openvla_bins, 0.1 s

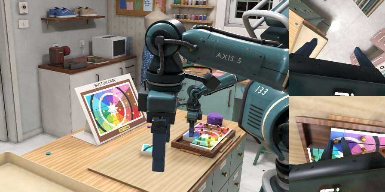R 232 182 1626, -2 95 30, 22 -29 93, 26. L 33 100 622, -2 96 30, -14 29 -95, 110. Base. Camera 1569, 2 -95 -30

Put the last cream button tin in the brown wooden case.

127 122 126 128 128 128 70 128 128 128 128 128 128 255 128 128 128
